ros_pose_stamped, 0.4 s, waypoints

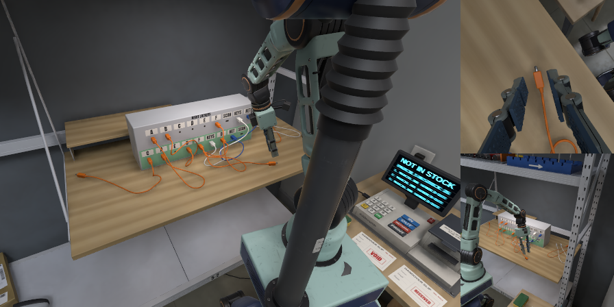R 412 -84 77, -7 -33 -94, -98 18 0, 30. Camera -280 349 583, 78 -29 -56, -33 -94 4
pose: {position: {x: 0.4121, y: -0.0840, z: 0.0775}, orientation: {x: 0.629, y: -0.758, z: 0.108, w: 0.133}}
gripper: {position: 0.0300}

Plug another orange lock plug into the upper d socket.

pose: {position: {x: 0.4145, y: -0.0823, z: 0.0229}, orientation: {x: 0.627, y: -0.760, z: 0.107, w: 0.133}}
